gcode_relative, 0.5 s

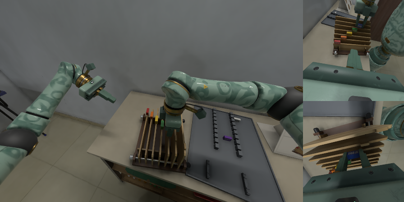R 418 -75 944, 0 0 -100, -99 14 -1, 33. L 528 174 1009, -27 -82 -50, -95 31 1, 0. Base. Head 0 42. Camera 173 -1 1321, 74 0 -67, 0 -100 0

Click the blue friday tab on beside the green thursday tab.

T1 G91 G1 X0.0 Y3.5 Z0.2 A0.0 B0.3 C0.0 S23.4
